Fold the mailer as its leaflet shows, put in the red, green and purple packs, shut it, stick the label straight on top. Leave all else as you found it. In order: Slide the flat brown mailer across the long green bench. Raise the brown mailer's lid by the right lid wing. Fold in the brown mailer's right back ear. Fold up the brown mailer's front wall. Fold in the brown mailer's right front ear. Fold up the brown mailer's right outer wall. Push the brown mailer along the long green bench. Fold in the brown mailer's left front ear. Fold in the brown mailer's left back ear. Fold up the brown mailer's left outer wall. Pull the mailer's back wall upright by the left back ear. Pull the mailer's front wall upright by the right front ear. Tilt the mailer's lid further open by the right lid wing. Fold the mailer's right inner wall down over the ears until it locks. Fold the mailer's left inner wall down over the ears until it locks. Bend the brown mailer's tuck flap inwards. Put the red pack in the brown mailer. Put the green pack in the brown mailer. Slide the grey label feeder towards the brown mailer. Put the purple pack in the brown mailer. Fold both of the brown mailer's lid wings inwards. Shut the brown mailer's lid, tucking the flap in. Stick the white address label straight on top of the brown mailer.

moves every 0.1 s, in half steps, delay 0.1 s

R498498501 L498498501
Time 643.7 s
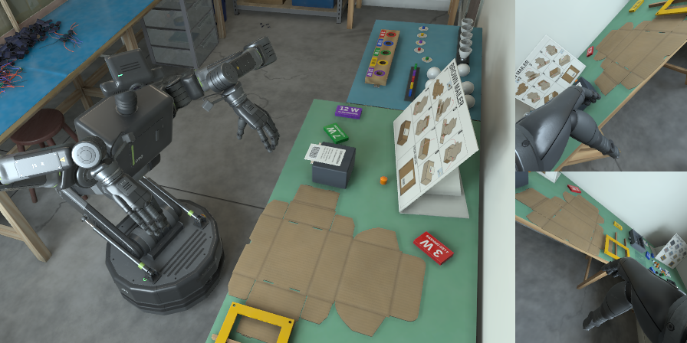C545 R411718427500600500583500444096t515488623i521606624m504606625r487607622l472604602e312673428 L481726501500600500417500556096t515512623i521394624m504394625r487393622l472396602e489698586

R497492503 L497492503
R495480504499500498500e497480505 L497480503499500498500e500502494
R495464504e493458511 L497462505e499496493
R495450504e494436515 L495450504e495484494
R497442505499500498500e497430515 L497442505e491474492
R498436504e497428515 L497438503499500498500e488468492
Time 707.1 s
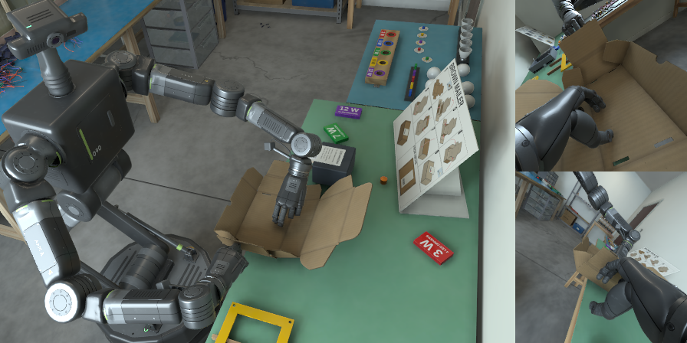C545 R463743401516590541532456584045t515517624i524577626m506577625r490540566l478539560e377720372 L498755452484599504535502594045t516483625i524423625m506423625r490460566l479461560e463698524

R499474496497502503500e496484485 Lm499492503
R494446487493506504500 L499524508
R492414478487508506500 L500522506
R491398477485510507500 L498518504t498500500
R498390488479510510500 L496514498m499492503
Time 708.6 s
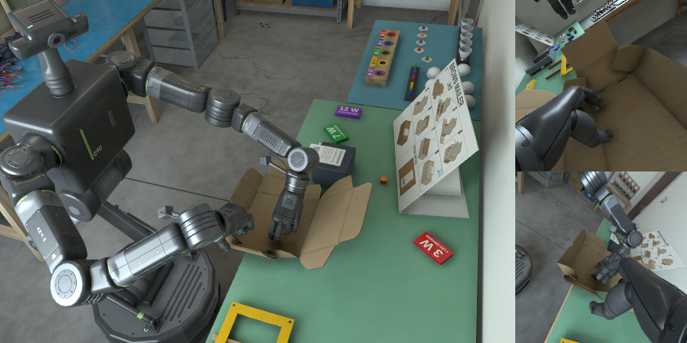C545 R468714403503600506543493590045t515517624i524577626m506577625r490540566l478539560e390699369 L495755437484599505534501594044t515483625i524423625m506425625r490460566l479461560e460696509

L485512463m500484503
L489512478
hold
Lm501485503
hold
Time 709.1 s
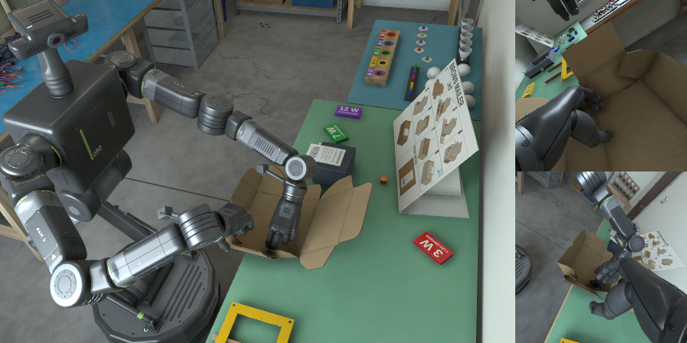C545 R468714403503600506543493590045t515517624i524577626m506577625r490540566l478539560e390699369 L493755430484599505534501594046t515483625i524423625m506422625r490460566l479461560e455694499

hold
Lm500488503
L494512505m500489503
R498496501 Lm500491503
R497496503 Lm500493503
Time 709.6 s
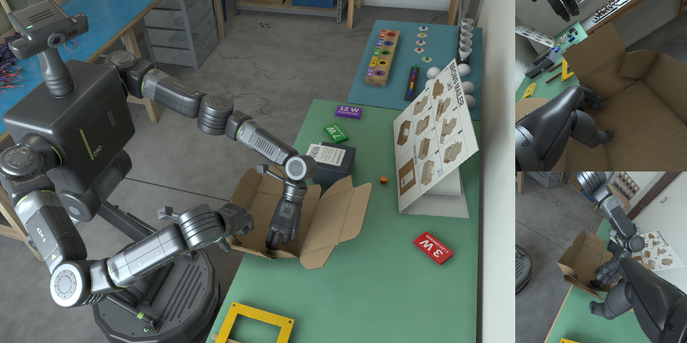C545 R468714403503600506543493590045t515517624i524577626m506577625r490540566l478539560e390699369 L493755430484599505534501594048t515483625i524423625m506418626r490460566l479461560e455694499

Lm500495503
R498498501 Lm500497502
Lm500498502
Lm500499502
L497514505m500500501
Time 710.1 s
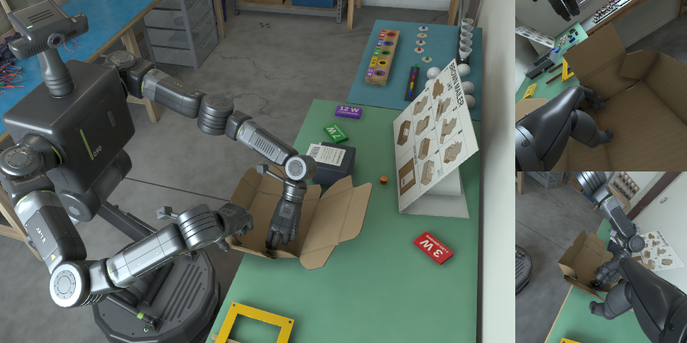C545 R468714403503600506543493590045t515517624i524577626m506577625r490540566l478539560e390699368 L493755430484599504534502594048t515483625i524423625m506417627r490460566l479461560e455694499

R498498501 L496510501509500498500m500500501e474488448
L492508499510500499500m500501501e465482438
R499498498 Lm499501501
L493508504507500499500m499500501
R500496500 Lm500499501
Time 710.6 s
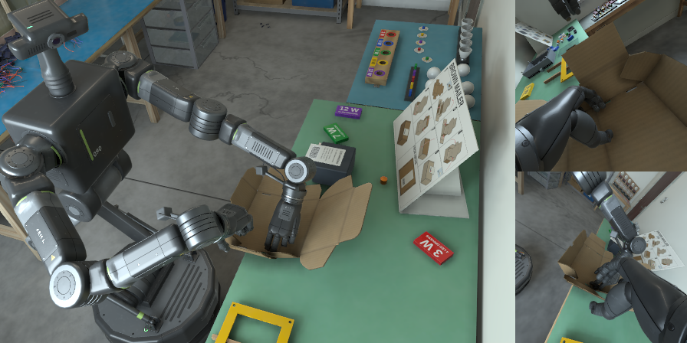C545 R468714403503600507543493590045t515517624i524577626m506577625r490540566l478539560e390699368 L492754428484598507535499594046t515483625i524423625m506422626r490460566l479461560e451691490

hold
hold
hold
L501506507502500493500e527516545
L498506507499500490500m501498501e545526585
R500498503 L495504510498500488500
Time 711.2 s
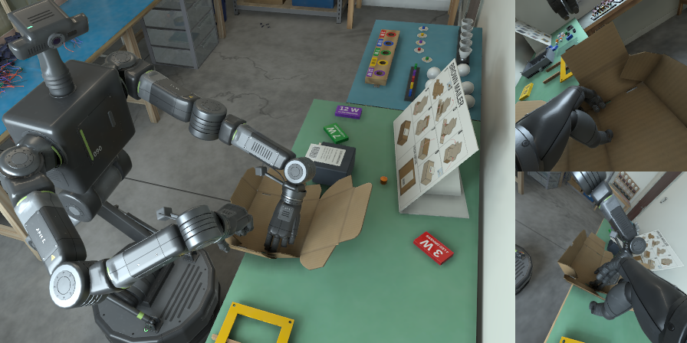C545 R468714403503600507543493590045t515517624i524577626m506577625r490540566l478539560e390699368 L492754428486599508535498594045t515483625i524423625m506423626r490460566l479461560e452691492

R500498503 L492504509497500487500
R499496498 L491502505495500478500
R496496495 L488500502490502469500
R496496495 L489498499486502465500m500499500
R496496498 L489494496486502465500m500499500
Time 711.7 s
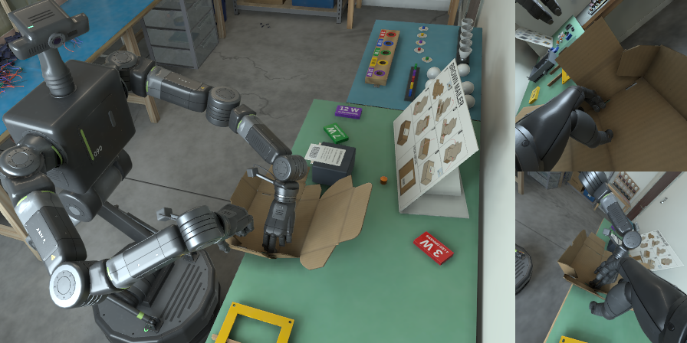C545 R468713402503600507543493590045t515517624i524577626m506577625r490540566l478539560e390699368 L492755428501600503535496594045t515483625i524423625m507423626r490460566l479461560e461695512

R497496497 L489494491488500471500
R497496497 L488494486492502478500m500501499
R497496497 L488496479
R497496497 L487498472
R497498497 L487498463
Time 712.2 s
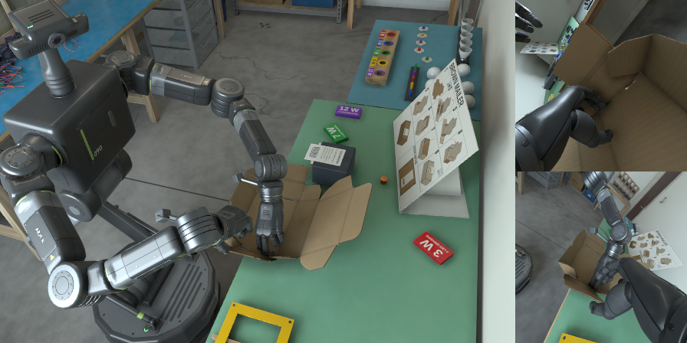C545 R467713401503600506543493590045t515517624i524577626m506577625r490540566l478539560e389698368 L490754425522597495536496593045t515483625i524423625m507423625r490460566l479461560e463695520

R496498495 L486498459
R496498495 L485498458i500497501
R497496497 L482500457i500494501m499499500
R499496496 L482502457
R499496496 L484502456i500492501
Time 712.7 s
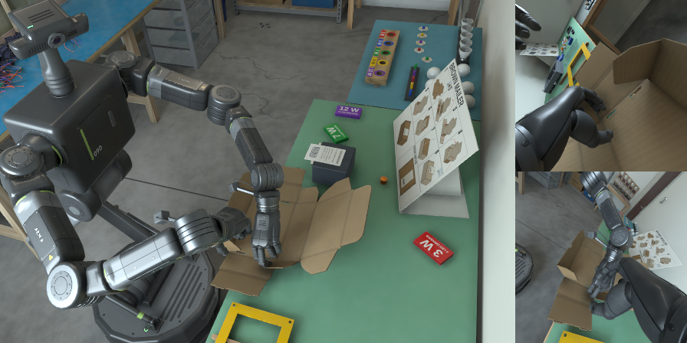C545 R467713400503600506543493590045t515517624i524577626m506577625r490540566l478539560e389698367 L488754416522597495536497593043t515483625i523428625m506424625r490460566l479461560e460695511

R497496497 L485500458e481494453
R497496497 L485500460i501496501e481492453
L487498466i501498500m501500500e479494460
R499496498 L490500472
L493500485i500499500
